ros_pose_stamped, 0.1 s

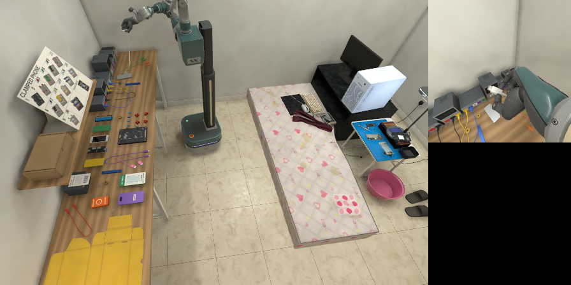R 486 -281 394, 60 31 -74, 54 -84 8, 4, tips 19 33 106, 18 59 109, 7 45 62, -11 43 55, -22 42 51. Base. Camera 293 1606 1305, -16 -58 -80, -96 27 -1
pose: {position: {x: 0.4858, y: -0.2815, z: 0.3938}, orientation: {x: -0.891, y: -0.274, z: -0.355, w: 0.066}}
gripper: {position: 0.0044}
thumb: {thumb_x: 0.0192, thumb_y: 0.0330, thumb_z: 0.1062}
index: {index_x: 0.0180, index_y: 0.0593, index_z: 0.1092}
middle: {middle_x: 0.0066, middle_y: 0.0455, middle_z: 0.0618}
ring: {ring_x: -0.0106, ring_y: 0.0434, ring_z: 0.0554}
little: {little_x: -0.0220, little_y: 0.0419, little_z: 0.0506}
base: {forward: 0.0000, left: 0.0000, turn_left: 0.000}

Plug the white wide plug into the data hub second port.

pose: {position: {x: 0.5062, y: -0.2463, z: 0.3567}, orientation: {x: -0.908, y: -0.241, z: -0.340, w: 0.048}}
gripper: {position: 0.0000}
thumb: {thumb_x: 0.0191, thumb_y: 0.0402, thumb_z: 0.1022}
index: {index_x: 0.0197, index_y: 0.0493, index_z: 0.1041}
middle: {middle_x: 0.0066, middle_y: 0.0455, middle_z: 0.0617}
ring: {ring_x: -0.0108, ring_y: 0.0436, ring_z: 0.0552}
little: {little_x: -0.0215, little_y: 0.0420, little_z: 0.0507}
base: {forward: 0.0000, left: 0.0001, turn_left: 0.000}
